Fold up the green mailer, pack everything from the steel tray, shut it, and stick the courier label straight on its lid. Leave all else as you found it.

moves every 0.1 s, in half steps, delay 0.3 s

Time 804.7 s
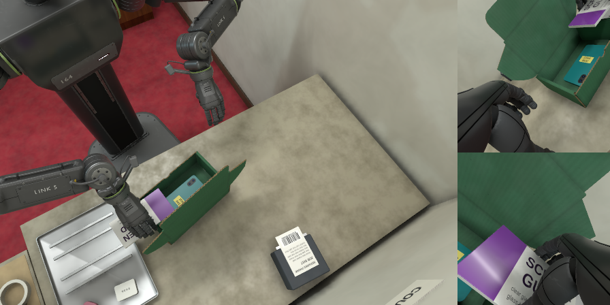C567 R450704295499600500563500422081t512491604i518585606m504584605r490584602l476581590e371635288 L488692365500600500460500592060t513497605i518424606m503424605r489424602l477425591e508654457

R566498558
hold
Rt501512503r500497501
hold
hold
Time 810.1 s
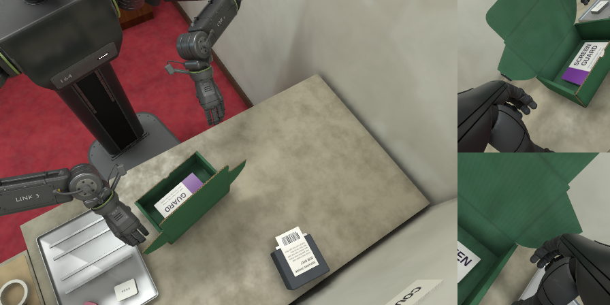C567 R438704280503600497566496425055t513505605i518572605m503574605r489574602l477576591e349635287 L488692365500600500460500592060t513497605i518424606m503424605r489424602l477425591e508653457

R494538371500540500500
R501536377500540500500
R503524414500530500500
R501512457
hold
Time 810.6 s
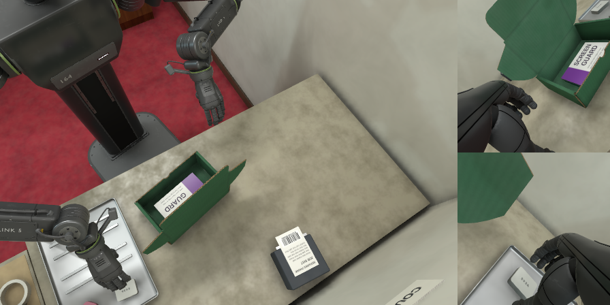C567 R432711253502600497546497411055t513506605i518573605m503573605r489574602l477576591e352639286 L488692365500600500460500592060t513497605i518424606m503424605r489424602l477425591e508653457

R498498501
hold
hold
hold
hold
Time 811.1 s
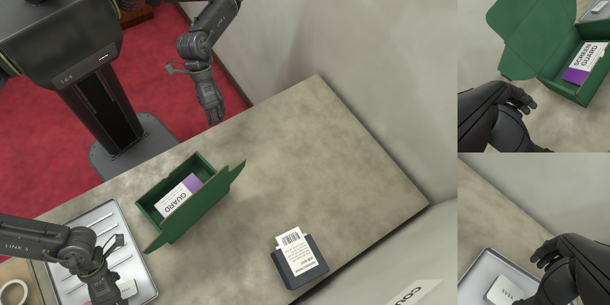C567 R432713245501600497537497407055t513506605i518573605m503573605r489574602l477576591e355640286 L488692365500600500460500592060t513497605i518424606m503424605r489424602l477425591e508653457

R502500503
hold
hold
hold
hold
R495540503
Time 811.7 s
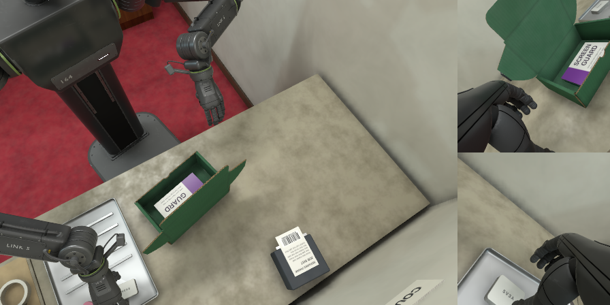C567 R433713245501600497537497407055t513506605i518573605m503573605r489574602l477576591e356640286 L488692365500600500460500592060t513497605i518424606m503424605r489424602l477425591e508653457

R493582505e523538501
R493602505
R496588505
R498554504
hold
hold
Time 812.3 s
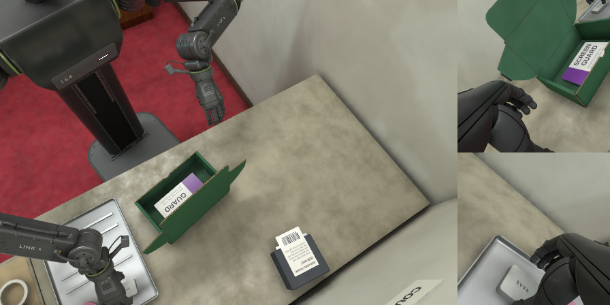C567 R432727245501600497537497407055t513506605i518573605m503573605r489574602l477576591e359647287 L488692365500600500460500592060t513497605i518424606m503424605r489424602l477425591e508653457

Rt500502500i500497500m500497500r500497500l500497500
Rt500504500i500494500m500495500r500495500l500495500
Rt500504500m500495500r500495500l500495500
Rt500504500i500495500m500495500r500495500l500495500
Rt500504500i500495500m500495500r500495500l500495500
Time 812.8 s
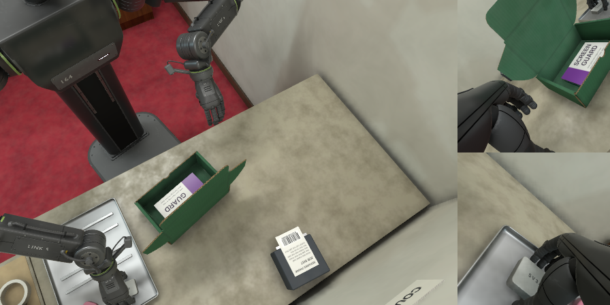C567 R432731246501600497537497407051t513507605i518570605m503571605r489571602l477572592e360649287 L488692365500600500460500592060t513497605i518424606m503424605r489424602l477425591e508653457

Rt500504500i500495500m500495500r500495500l500495500
Rt500504500i500495500m500495500r500495500l500495500
Rt500499500i500500501m500495500r500495500l500495500
Rt500504500i500499500m500499500r500495500l500496500
Rt500511498i500496499r500499500l500497500
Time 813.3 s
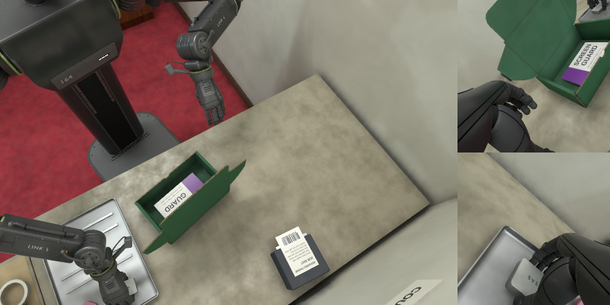C567 R432731246501600497537497407040t513511605i518563605m503564605r489564602l477565592e360649287 L488692365500600500460500592060t513497605i518424606m503424605r489424602l477425591e508653457

Rt500518497i500493498m500499499r500499500
Ri500493499m500497499r500498499
Rt500516497i500490498m500494498l500498500
hold
Rr501498500
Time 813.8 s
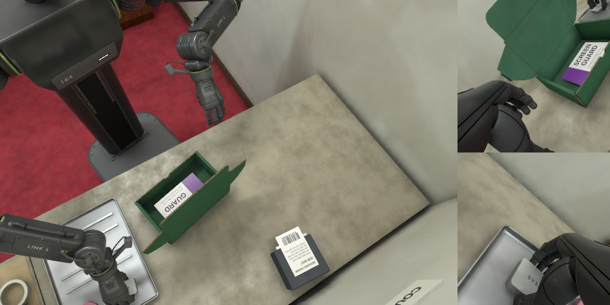C567 R432731246501600497537497407038t513513604i518563605m503564605r489563603l477560592e360649287 L488692365500600500460500592060t513497605i518424606m503424605r489424602l477425591e508653457

hold
hold
R498452504
R496410512498496501500
R492384540498486501500e446436497
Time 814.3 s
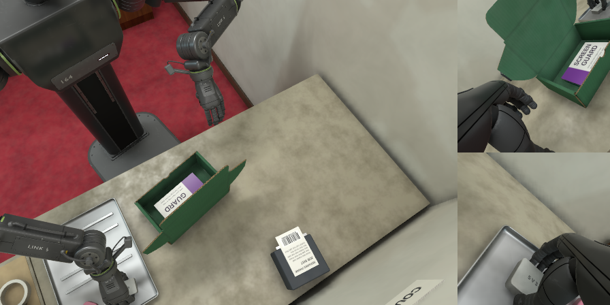C567 R432731246501600497537497407037t513513604i518563605m503563605r490563602l477559592e360649287 L488692365500600500460500592060t513497605i518424606m503424605r489424602l477425591e508653457

R485392572500472500500e435440502
R481412602500462500500e426450506
R483430618499458498500e435464509
R502448626499460498500
R526460629500466500500
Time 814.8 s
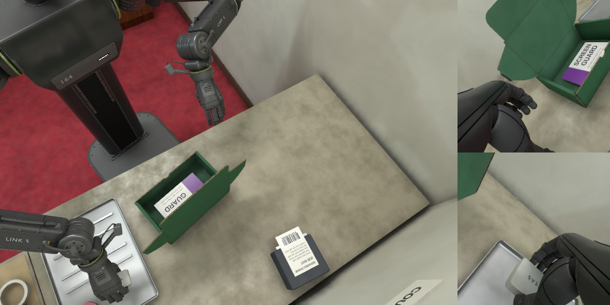C567 R431712255502600496548496413037t513513604i518563605m503563605r490563602l477559592e349639287 L488692365500600500460500592060t513497605i518424606m503424605r489424602l477425591e508653457

R554472624500474500500
R576484618e583492492
R592494609502492499500t499516497i499491499m501495499r500497499e611496494
R600498603e625498500
R602500599e635504510
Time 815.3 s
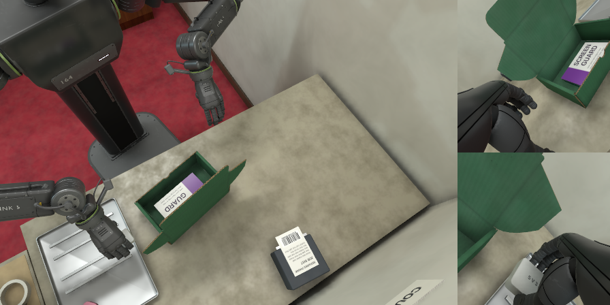C567 R437704280503600495566494426037t513513604i518563605m503563605r490563602l477559592e349635287 L488692365500600500460500592060t513497605i518424606m503424605r489424602l477425591e508654457

R602500599e633508518
R601502597e630510528
R601502597e631508539
R601500597e633494553
R597500591e623486560
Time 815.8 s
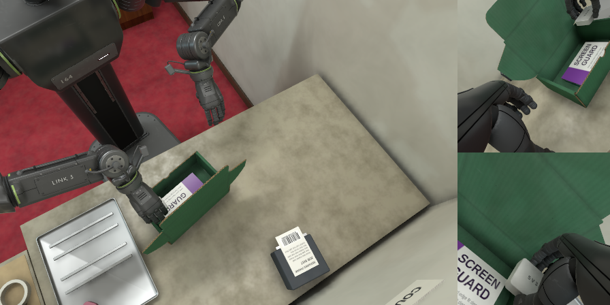C567 R459704301503600496567495426037t513513604i517563605m504563605r490563602l477559592e377635289 L488692365500600500460500592060t513497605i518424606m503424605r489424602l477425591e508653457

R566498566e583494544
R534498534e542502524
Re513504508
hold
hold
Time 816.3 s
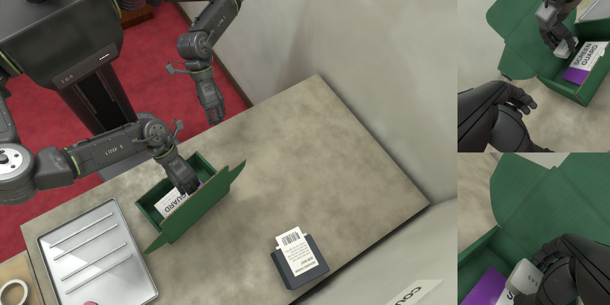C567 R476704317503600496567495426037t513513604i517563605m504563605r490563602l477559592e398635298 L489692366500600500460500592060t513497605i518424606m503424605r489424602l477425591e508653457

hold
hold
R496498501
R494498499
R493498497
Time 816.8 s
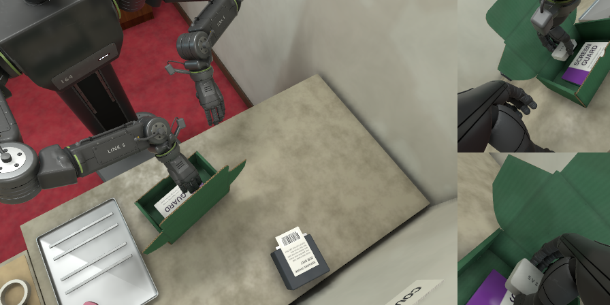C567 R477704317504600496567495426037t513513604i517563605m504563605r490563602l477559592e399635298 L488692365500600500460500592060t513497605i518424606m503424605r489424602l477425591e508653457

hold
hold
hold
R498534501
R498570501
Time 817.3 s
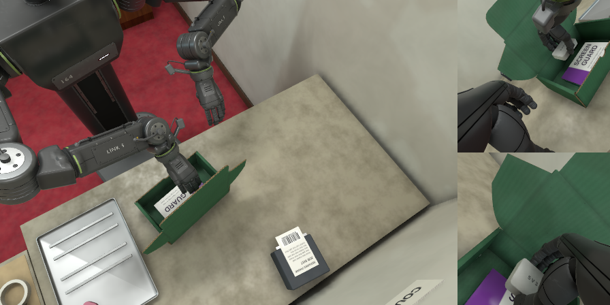C567 R476704317504600496567495426037t513513604i517563605m504563605r490563602l477559592e398635298 L488692365500600500460500592060t513497605i518424606m503424605r489424602l477425591e508653457

R497598502e517560510
R496596501e515558511
R496580501e513548511
R496560501t499512498i500493499m500496499r500498500
R497534500t500504500i500498500m500499500r500499500
Rt500499500i500501500m500501500r500501500l500501500
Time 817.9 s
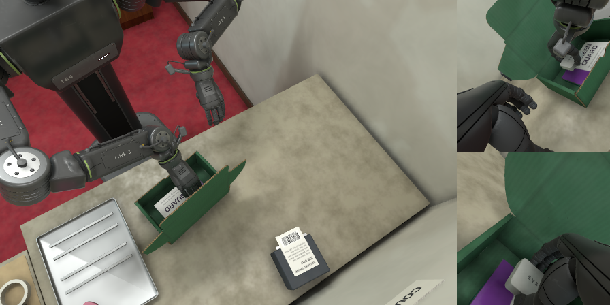C567 R476719317503600496567495426037t513513604i517563606m504563605r490563602l477559592e401645300 L488692365500600500460500592060t513497605i518424606m503424605r489424602l477425591e508653457

Rt500499500i500501500r500501500l500502500
R498500501t500499500i500502500m500502500r500502500l500503500
Rt500498500i500503500m500503500r500503500l500503500
Rt500495500i500507500m500506500r500507500l500507500
Rt500496500l500512500
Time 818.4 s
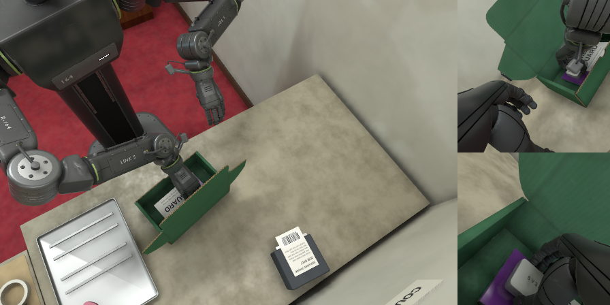C567 R476726317504600496567495426041t513511604i517564606m503564605r489564602l477560592e401648300 L488692365500600500460500592060t513497605i518424606m503424605r489424602l477425591e508654457

Rt500499500m500504500l500510500
hold
hold
hold
R496452501
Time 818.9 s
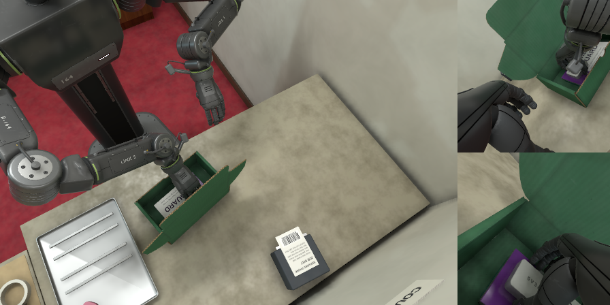C567 R476726317504600496567495426051t513508604i517571606m503571605r489571602l477573592e401648300 L488692365500600500460500592060t513497605i518424606m503424605r489424602l477425591e508654457

R493408500t500497500i500502500m500503500r500503500l500503500e488440486
R481374491i500503500m500504500r500504500e469420478
R465378478e454416474
R438412451l500501500
R416450427
R399480410
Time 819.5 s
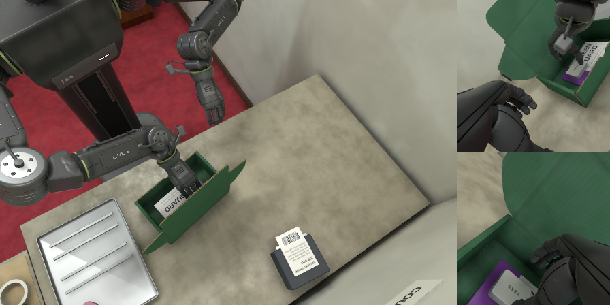C567 R474709316504600496567494426056t513505605i517574606m503574605r489574602l477576591e397637297 L488692365500600500460500592060t513497605i518424606m503424605r489424602l477425591e508653457

R394494403e372486458
R394498403e372488468
R396500405e374490479
R396500405500498503500e373496487
R398502401500496503500e374500496
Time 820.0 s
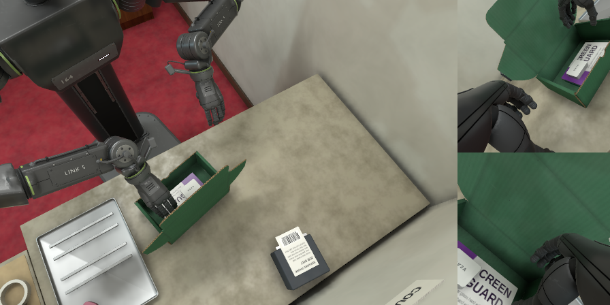C567 R455703299504600496568494426057t513505604i517574606m503575605r489575602l477577591e373632288 L488692365500600500460500592060t513497605i518424606m503424605r489424602l477425591e508653457

R403506398500490503500e377502504
R407510394500486500500e385516511
R414514389500478500500e400522515
R420518385500472500500e416530516
R427524383501466502500e439526514
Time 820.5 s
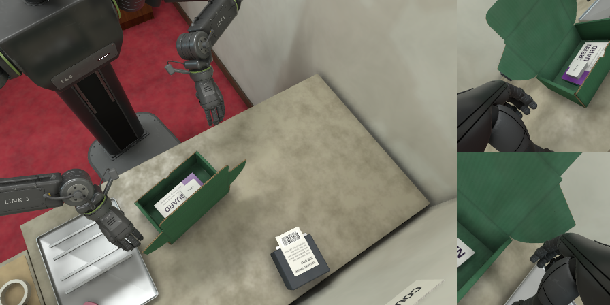C567 R434704277503600496571495430057t513505604i517574606m503575605r489575602l477577591e346632288 L488692365500600500460500592060t513497605i518424606m503424605r489424602l477425591e508653457

R430526381501462502500e463524509
R431526379500460503500e483522504
R435524377498460501500e500532497
R435524377498460501500
R440524385497462500500
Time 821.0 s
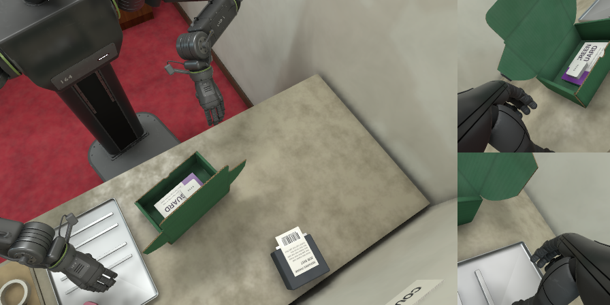C567 R418709253503600499586497449057t513505604i517574606m503575605r489575602l477577591e333637290 L488692365500600500460500592060t513497605i518424606m503424605r489424602l477425591e508653457

R459516421499472498500
R478508462498484497500
hold
hold
hold
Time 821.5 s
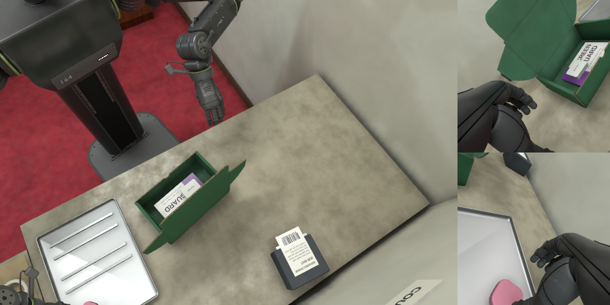C567 R408714232503600499595497470057t513505604i517574606m503575605r489575602l477577591e337646289 L488692365500600500460500592060t513497605i518424606m503424605r489424602l477425591e508653457

hold
hold
hold
R501498504
hold
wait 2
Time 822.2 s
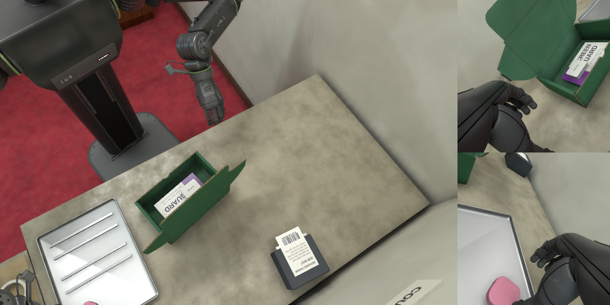C567 R408714232504600499596496471057t513505604i517574606m503575605r489575602l477577591e337646289 L488692365500600500460500592060t513497605i518424606m503424605r489424602l477425591e508653457

R500542503500498500500
R499582506500496500500
R497604507
R496590505
R498556504
